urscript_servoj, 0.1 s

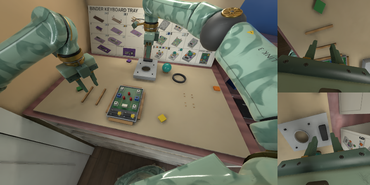R joints 118 17 -104 41 143 -113 -3, 694 -217 82, 0 0 -100, 89 -45 -1, 38. L joints 99 26 -69 98 139 -138 -24, 529 105 70, -1 -1 -100, 55 -84 1, 38. Torso joints 188. Base. Head -16 51. Camera 210 -21 363, 60 -17 -78, -27 -96 0
servoj([2.0597, 0.2965, -1.8121, 0.7214, 2.4875, -1.9673, -0.0576]) # right
rq_move(166) # right
servoj([1.7288, 0.4588, -1.2111, 1.7107, 2.4288, -2.4018, -0.4240]) # left
rq_move(166) # left
set_torso([0.188])
set_base([0.000, 0.000, 0.0000])
set_head([-0.2770, 0.8931])

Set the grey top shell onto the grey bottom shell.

servoj([2.0579, 0.2960, -1.8123, 0.7199, 2.4863, -1.9663, -0.0591]) # right
servoj([1.7099, 0.5156, -1.1747, 1.6183, 2.4025, -2.4369, -0.6991]) # left
set_base([0.000, 0.000, -0.0001])
